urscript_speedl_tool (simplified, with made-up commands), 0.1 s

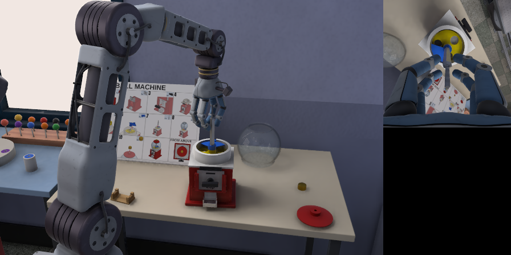R 46 474 1092, 0 100 0, -72 0 -69, 23, tips 18 -19 146, 18 19 147, -18 19 147, -18 -19 146. Base. Camera 728, -1 41 91, 100 1 0

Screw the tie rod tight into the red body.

speedl(in_tool([0.000, 0.000, 0.000, 0.00, 0.00, 0.02]), a=5)
rq_move(211)
set_thumb([0.000, 0.010, 0.000])
set_index([0.000, -0.017, 0.000])
set_middle([0.000, 0.000, 0.000])
set_ring([0.000, 0.000, 0.000])
set_base([0.000, 0.000, 0.00])
